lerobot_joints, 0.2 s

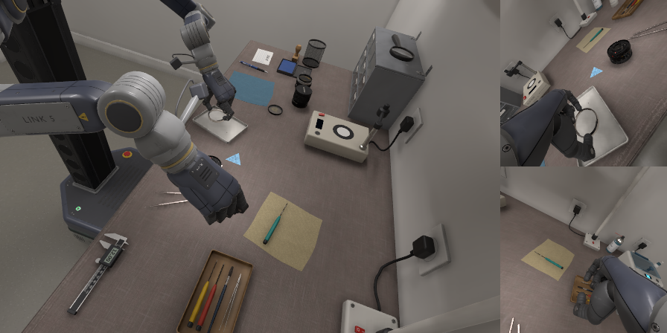R joints 59 78 -74 79 65 -66 31, 609 -342 162, 2 15 -99, 99 -17 0, 13, tips 17 28 106, 18 67 108, 7 44 74, -10 41 66, -22 39 59. L joints 39 49 -89 109 24 -76 45, 457 47 34, 0 0 -100, -94 34 0, 32, tips 15 -15 110, 15 -79 112, 6 -44 65, -10 -42 58, -21 -41 52. Torso joints 539. Camera 685 -605 596, -8 65 -75, 94 30 16
{"right_j1.pos": 59.1, "right_j2.pos": 78.3, "right_j3.pos": -74.2, "right_j4.pos": 79.4, "right_j5.pos": 65.1, "right_j6.pos": -66.4, "right_j7.pos": 30.8, "right_grip.pos": 13, "right_thumb_x.pos": 17.4, "right_thumb_y.pos": 27.5, "right_thumb_z.pos": 106.3, "right_index_x.pos": 17.6, "right_index_y.pos": 66.6, "right_index_z.pos": 108.0, "right_middle_x.pos": 6.6, "right_middle_y.pos": 44.0, "right_middle_z.pos": 73.9, "right_ring_x.pos": -9.9, "right_ring_y.pos": 40.6, "right_ring_z.pos": 65.9, "right_little_x.pos": -21.6, "right_little_y.pos": 39.1, "right_little_z.pos": 59.1, "left_j1.pos": 39.3, "left_j2.pos": 49.0, "left_j3.pos": -89.3, "left_j4.pos": 109.0, "left_j5.pos": 24.4, "left_j6.pos": -76.1, "left_j7.pos": 45.4, "left_grip.pos": 33, "left_thumb_x.pos": 15.3, "left_thumb_y.pos": -14.8, "left_thumb_z.pos": 110.4, "left_index_x.pos": 15.2, "left_index_y.pos": -78.9, "left_index_z.pos": 111.8, "left_middle_x.pos": 6.1, "left_middle_y.pos": -44.2, "left_middle_z.pos": 64.8, "left_ring_x.pos": -9.8, "left_ring_y.pos": -42.3, "left_ring_z.pos": 57.6, "left_little_x.pos": -21.2, "left_little_y.pos": -40.7, "left_little_z.pos": 52.5, "t1.pos": 539.0}

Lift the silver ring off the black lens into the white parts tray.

{"right_j1.pos": 59.1, "right_j2.pos": 78.3, "right_j3.pos": -74.2, "right_j4.pos": 79.4, "right_j5.pos": 65.1, "right_j6.pos": -66.4, "right_j7.pos": 30.8, "right_grip.pos": 13, "right_thumb_x.pos": 17.3, "right_thumb_y.pos": 27.3, "right_thumb_z.pos": 106.3, "right_index_x.pos": 17.6, "right_index_y.pos": 66.6, "right_index_z.pos": 108.0, "right_middle_x.pos": 6.6, "right_middle_y.pos": 43.5, "right_middle_z.pos": 73.2, "right_ring_x.pos": -9.8, "right_ring_y.pos": 40.7, "right_ring_z.pos": 65.1, "right_little_x.pos": -21.2, "right_little_y.pos": 39.6, "right_little_z.pos": 58.8, "left_j1.pos": 40.0, "left_j2.pos": 47.8, "left_j3.pos": -90.6, "left_j4.pos": 108.2, "left_j5.pos": 23.1, "left_j6.pos": -74.7, "left_j7.pos": 45.3, "left_grip.pos": 17, "left_thumb_x.pos": 15.3, "left_thumb_y.pos": -17.7, "left_thumb_z.pos": 110.6, "left_index_x.pos": 15.3, "left_index_y.pos": -75.8, "left_index_z.pos": 111.2, "left_middle_x.pos": 6.0, "left_middle_y.pos": -44.2, "left_middle_z.pos": 65.3, "left_ring_x.pos": -9.9, "left_ring_y.pos": -42.7, "left_ring_z.pos": 57.9, "left_little_x.pos": -21.5, "left_little_y.pos": -40.9, "left_little_z.pos": 53.2, "t1.pos": 539.0}
